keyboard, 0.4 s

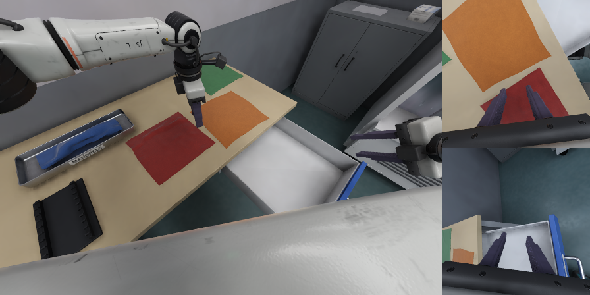R 449 392 273, -9 80 59, 35 58 -73, 50. L -87 382 389, -2 100 5, 32 5 -95, 50. Base. Head -10 56. Camera 1309, 0 83 56, 100 0 0

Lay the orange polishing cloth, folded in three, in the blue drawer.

R> a1 r5 w51 i4 e11 j6
